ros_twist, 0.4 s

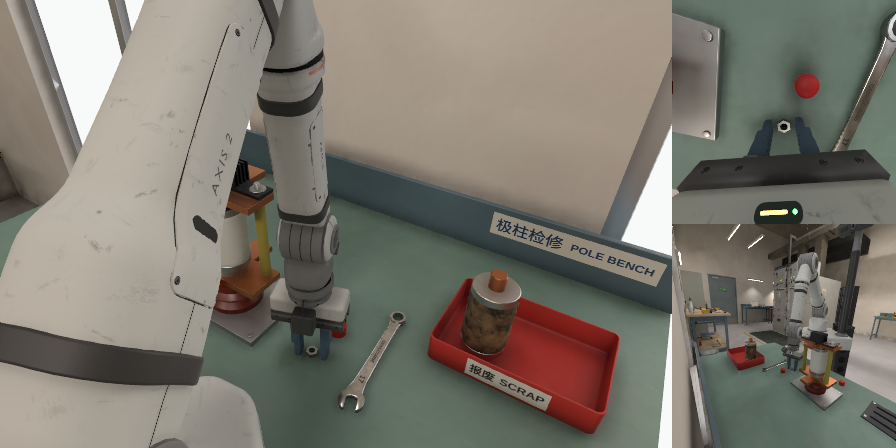R 277 352 13, 0 -1 -100, 85 -52 0, 32. Base. Camera 162 -135 594, 25 79 -56, 95 -30 0

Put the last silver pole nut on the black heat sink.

twist: {linear: {x: 0.000, y: -0.001, z: -0.001}, angular: {x: 0.00, y: 0.00, z: 0.00}}
gripper: {position: 0.000}
cmd_vel: {linear: {x: 0.000, y: 0.000}, angular: {z: 0.000}}
